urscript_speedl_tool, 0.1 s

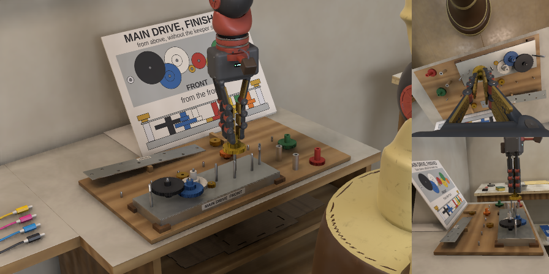R 38 588 1269, 0 100 0, -93 0 -38, 11. Camera 732, -1 43 90, 100 3 0

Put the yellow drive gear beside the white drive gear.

speedl(in_tool([-0.003, -0.005, 0.042, 0.00, 0.00, 0.00]), a=5)
rq_move(255)
